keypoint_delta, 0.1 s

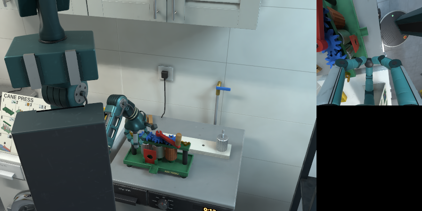R -107 900 1107, 0 100 0, -86 0 -50, 15, tips 0 -16 151, 13 8 150, -13 8 150. Base. Camera 1929, -1 54 84, 100 2 0

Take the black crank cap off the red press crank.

R480540484503500505498500496t500526483i470481475m530480475 B500500500
